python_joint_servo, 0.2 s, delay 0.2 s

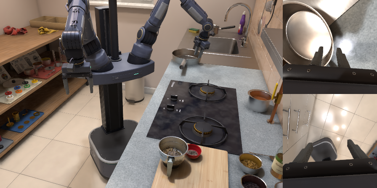R joints -3 35 -31 67 -1 74 -1, 534 -398 161, 0 0 -100, -35 -93 0, 90. L joints -2 21 -60 104 -5 57 40, 251 507 81, -24 0 -97, 97 1 -24, 34. Torso joints 563. Base. Camera 1443 -592 652, -76 42 -49, 48 88 1
right.servo_j([-0.052, 0.606, -0.540, 1.170, -0.025, 1.298, -0.017])
right.gripper.move(0.090)
left.servo_j([-0.035, 0.361, -1.055, 1.813, -0.096, 0.996, 0.704])
left.gripper.move(0.034)
torso.move(0.563)
base.move(0.000, 0.000, 0.000)

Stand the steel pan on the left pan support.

left.servo_j([-0.025, 0.372, -1.048, 1.815, -0.086, 0.987, 0.704])
